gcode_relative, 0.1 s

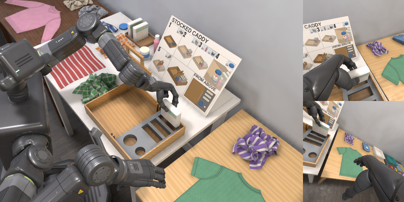R 359 -402 1076, 0 0 -100, 100 0 0, 96, tips 15 -12 123, 21 106 124, 4 106 125, -13 107 122, -28 104 102. L 578 -103 989, 17 -45 -88, -94 -35 0, 23, tips 16 -28 124, 24 -66 125, 7 -66 125, -10 -43 56, -22 -41 51. Base. Camera 281 -717 1805, 22 62 -76, 94 -33 1

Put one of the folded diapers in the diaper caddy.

T2 G91 G1 X-0.2 Y0.6 Z-1.2 A-0.2 B0.1 C0.0 S8.6
